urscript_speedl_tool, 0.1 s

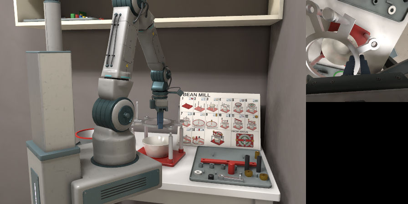R 29 323 1248, -1 100 0, 15 0 -99, 14. Base. Camera 495, 0 17 98, 100 0 0

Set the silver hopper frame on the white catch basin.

speedl(in_tool([0.001, 0.000, 0.030, 0.00, 0.00, 0.00]), a=5)
rq_move(255)
set_base([0.000, 0.000, 0.00])
